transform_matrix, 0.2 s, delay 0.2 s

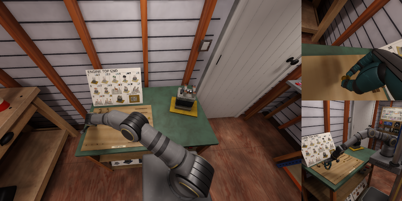R 416 526 48, -1 0 -100, 79 61 -1, 2, tips 13 30 104, 13 51 106, 6 38 53. Base. Camera 17 159 745, 65 -4 -76, -6 -100 0
matrix: -0.610 0.792 -0.006 0.416 0.792 0.610 -0.004 0.526 0.000 -0.007 -1.000 0.048; gripper: 0.002; thumb: 0.013 0.030 0.104; index: 0.013 0.051 0.106; middle: 0.006 0.038 0.053
base: 0.000 0.000 0.000

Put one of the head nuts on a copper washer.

matrix: -0.610 0.792 -0.006 0.416 0.792 0.610 -0.003 0.526 0.001 -0.007 -1.000 0.048; gripper: 0.000; thumb: 0.014 0.040 0.102; index: 0.015 0.040 0.102
base: 0.001 -0.105 -0.002
